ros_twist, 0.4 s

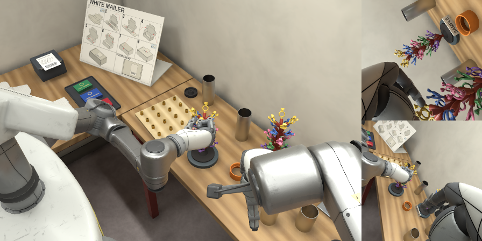R 388 -197 389, 0 0 -100, 71 70 0, 104, tips 9 -10 133, 25 112 135, 7 113 135, -11 113 131. L 571 139 211, 71 68 -18, -68 73 6, 17, tips 15 -28 134, 16 -73 136, 7 -48 74, -11 -45 67. Base. Camera 69 -405 960, 43 56 -71, 77 -64 -3

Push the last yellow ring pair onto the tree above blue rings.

right_twist: {linear: {x: 0.000, y: 0.000, z: 0.000}, angular: {x: 0.00, y: 0.00, z: 0.00}}
right_gripper: {position: 0.104}
right_thumb: {thumb_x: 0.000, thumb_y: 0.000, thumb_z: 0.000}
right_index: {index_x: 0.000, index_y: 0.000, index_z: 0.000}
right_middle: {middle_x: 0.000, middle_y: 0.000, middle_z: 0.000}
right_ring: {ring_x: 0.000, ring_y: 0.000, ring_z: 0.000}
left_twist: {linear: {x: -0.011, y: -0.007, z: 0.015}, angular: {x: 0.00, y: 0.00, z: 0.00}}
left_gripper: {position: 0.016}
left_thumb: {thumb_x: 0.000, thumb_y: 0.000, thumb_z: 0.000}
left_index: {index_x: 0.000, index_y: 0.000, index_z: 0.000}
left_middle: {middle_x: -0.001, middle_y: -0.001, middle_z: 0.002}
left_ring: {ring_x: 0.000, ring_y: 0.002, ring_z: 0.005}
cmd_vel: {linear: {x: 0.000, y: 0.000}, angular: {z: 0.000}}
